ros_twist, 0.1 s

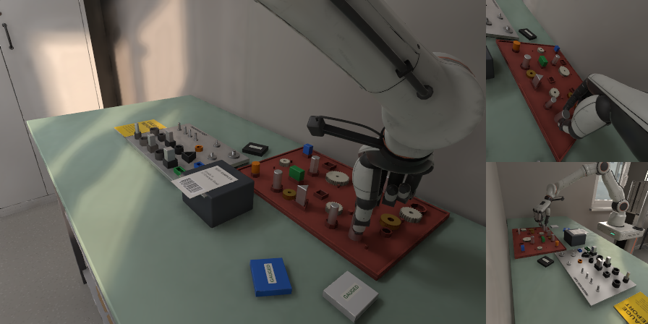R 734 -119 56, 0 0 -100, 88 48 0, 8, tips 21 45 177, 22 87 178, 9 62 105, -14 57 93, -30 56 84. Base. Camera 278 -319 394, 57 68 -46, 78 -63 3

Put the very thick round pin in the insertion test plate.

twist: {linear: {x: -0.005, y: -0.003, z: -0.002}, angular: {x: 0.00, y: 0.00, z: 0.00}}
gripper: {position: 0.000}
thumb: {thumb_x: 0.001, thumb_y: 0.021, thumb_z: -0.003}
index: {index_x: 0.001, index_y: -0.017, index_z: -0.003}
middle: {middle_x: 0.000, middle_y: 0.005, middle_z: -0.009}
ring: {ring_x: 0.000, ring_y: 0.000, ring_z: 0.000}
little: {little_x: 0.000, little_y: 0.000, little_z: 0.000}
cmd_vel: {linear: {x: 0.000, y: 0.000}, angular: {z: 0.00}}
